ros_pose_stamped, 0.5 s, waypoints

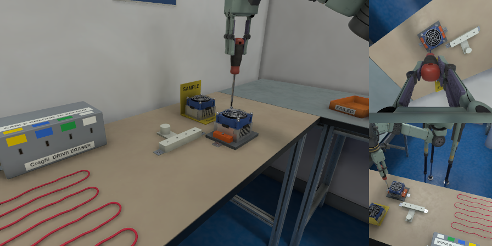R 751 -171 1076, 0 0 -100, 43 90 0, 33. Base. Camera 314 400 1128, 71 -59 -40, -64 -77 1
pose: {position: {x: 0.7506, y: -0.1709, z: 1.0764}, orientation: {x: -0.220, y: -0.975, z: -0.002, w: 0.001}}
gripper: {position: 0.0330}
base: {forward: 0.0000, left: 0.0000, turn_left: 0.000}

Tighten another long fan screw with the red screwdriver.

pose: {position: {x: 0.7512, y: -0.1707, z: 1.0692}, orientation: {x: -0.461, y: -0.887, z: -0.001, w: 0.000}}
gripper: {position: 0.0233}
base: {forward: -0.0001, left: 0.0000, turn_left: 0.000}
